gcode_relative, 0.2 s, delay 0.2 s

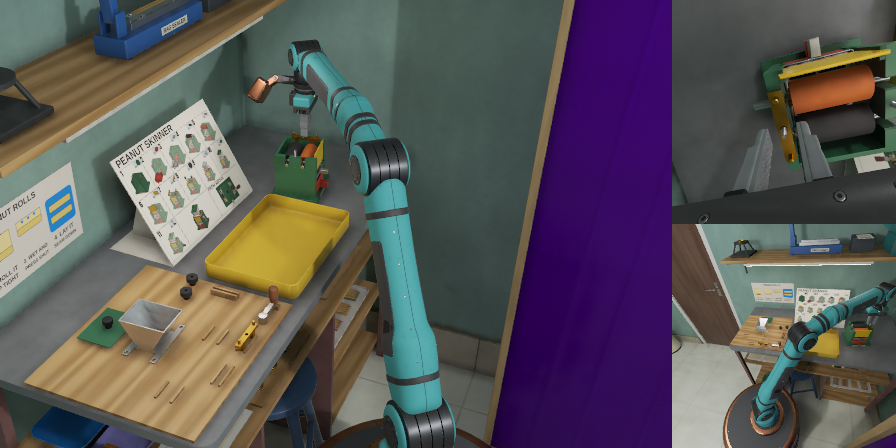R 858 324 166, 0 0 -100, -99 16 0, 26. Base. Camera -1182 163 1146, 84 3 -54, 5 -100 2

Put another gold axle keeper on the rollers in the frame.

G91 G1 X-52.2 Y5.0 Z-5.3 A0.0 B0.0 C5.3 S26.2
